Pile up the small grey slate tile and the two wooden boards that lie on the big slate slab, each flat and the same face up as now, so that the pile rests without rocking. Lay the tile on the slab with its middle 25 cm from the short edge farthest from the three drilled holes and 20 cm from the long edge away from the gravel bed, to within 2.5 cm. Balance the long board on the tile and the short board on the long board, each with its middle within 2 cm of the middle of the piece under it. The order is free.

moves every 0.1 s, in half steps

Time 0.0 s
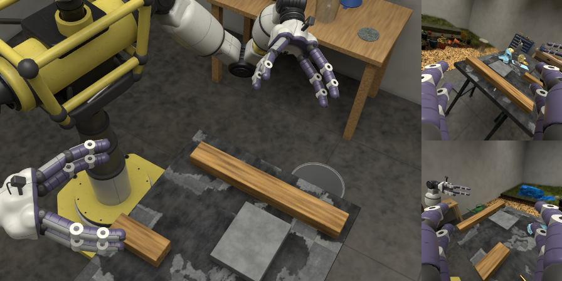C552 R442737395594518528526509404202t529383735i529616735m471616735r471384735e306825374 L563763506497520402407463495202t529617735i529383734m471383734r471617734e532850633

Lt500499500i500501500m500501500r500499500
L495502487502502499500t500495500i500505500m500505500r500495500
L490506467505504496500i500505500m500505500r500495500
L486512446508508493500t500496500i500505500m500505500r500495500
L479514429512512491500t500497500i500504500m500504500r500496500e538470460
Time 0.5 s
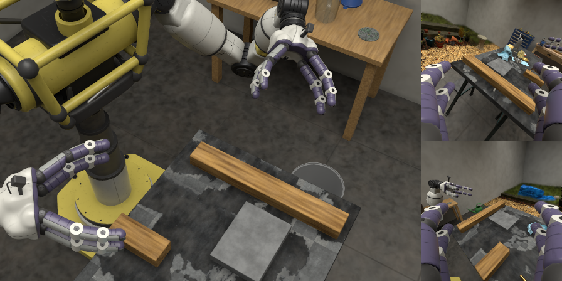C552 R442737395594519528526509404202t529383735i529616735m471616735r471384735e306825374 L560765497494525403406466497196t529611735i529390735m471390735r471610735e535847630

L474518414517516487500t500497500i500503500m500503500r500497500e550460447
L472518404520518486500t500501500i500501500m500501500r500499500e558448438
L473518406520518484500t500497501i500507502m500507502r500493502e557442429
L473516407521520483500t500499500i500500499m500500499r500500499e554438422
L473518407521520483500t500495501i500506501m500506501r500494501e549436415
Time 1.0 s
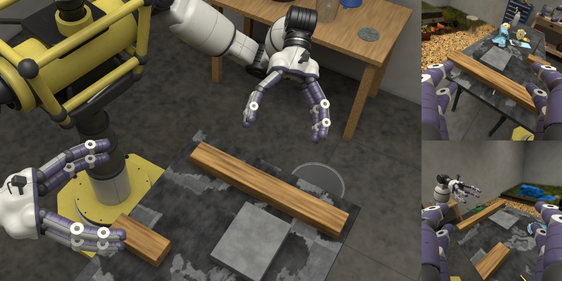C552 R442737395594519528526509404202t529383735i529616735m471616735r471384735e306825374 L552771472482544412403479510187t529608735i529395735m471395735r471605735e550833612

L473516407521520483500t500500499i500497499m500497499r500503499e543432409
L472516410523520483500e537432405
L473514412523520483500e529430401
L473516412521520483500e521432402
L472516408521520483500e514430396
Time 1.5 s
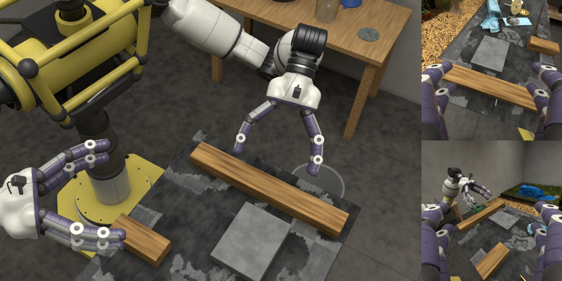C552 R442737395594519528526509404202t529383735i529616735m471616735r471384735e306825374 L545776449473565429404490527189t529607734i529393735m471393735r471607735e559814586

L472518408521520481500e505430395
L471516406521520481500e498426392
L469518402521518481500e493420398
L469520402521516481500e498404415
L470520404517514483500e490410418
